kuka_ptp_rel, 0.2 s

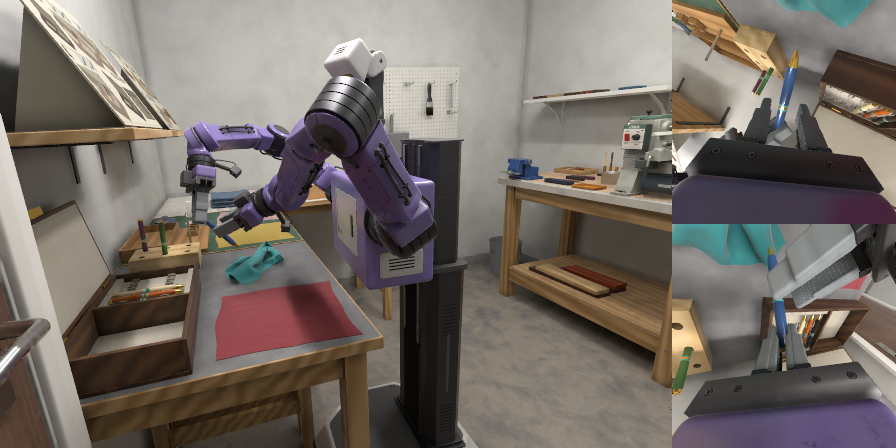R joints 134 33 67 96 -23 -79 52, 496 -34 174, 11 42 -90, -42 84 34, 12. L joints 148 29 59 138 -116 -55 143, 442 -27 150, 78 -45 -44, 33 89 -32, 36. Torso joints 576. Base. Camera 368 905 376, -22 -94 -26, -97 24 -5

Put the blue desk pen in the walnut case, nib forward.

R: PTP_REL {A1 0.01, A2 -0.05, A3 0.00, A4 -0.01, A5 0.00, A6 0.01, A7 0.03}
R: GRIP(6.3)
L: PTP_REL {A1 -0.89, A2 -0.73, A3 -0.22, A4 -0.83, A5 -1.16, A6 -0.06, A7 0.09}
